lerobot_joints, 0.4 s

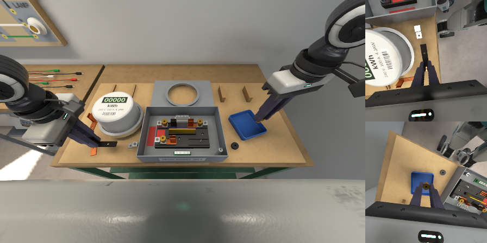R joints 114 64 -106 123 101 -89 -138, 373 -268 141, 1 0 -100, -27 96 0, 22. L joints 95 79 -95 136 91 -90 -33, 306 302 86, 0 0 -100, -100 0 0, 12. Torso joints 339. Base. Head 0 57. Camera 140 0 474, 54 0 -84, 0 -100 0
{"right_j1.pos": 113.6, "right_j2.pos": 63.7, "right_j3.pos": -105.7, "right_j4.pos": 122.7, "right_j5.pos": 101.4, "right_j6.pos": -88.8, "right_j7.pos": -138.2, "right_grip.pos": 17, "left_j1.pos": 95.2, "left_j2.pos": 79.4, "left_j3.pos": -95.1, "left_j4.pos": 136.4, "left_j5.pos": 90.7, "left_j6.pos": -89.5, "left_j7.pos": -33.0, "left_grip.pos": 9, "t1.pos": 338.7, "forward.pos": 0.0, "left.pos": 0.0, "turn_left.pos": 0.0, "pan.pos": -0.1, "tilt.pos": 57.4}

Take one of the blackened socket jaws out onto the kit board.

{"right_j1.pos": 113.6, "right_j2.pos": 63.8, "right_j3.pos": -105.7, "right_j4.pos": 122.7, "right_j5.pos": 101.4, "right_j6.pos": -88.9, "right_j7.pos": -138.2, "right_grip.pos": 0, "left_j1.pos": 88.3, "left_j2.pos": 78.8, "left_j3.pos": -99.0, "left_j4.pos": 135.8, "left_j5.pos": 81.9, "left_j6.pos": -82.8, "left_j7.pos": -32.4, "left_grip.pos": 0, "t1.pos": 338.8, "forward.pos": 0.0, "left.pos": 0.0, "turn_left.pos": 0.0, "pan.pos": -0.1, "tilt.pos": 57.3}
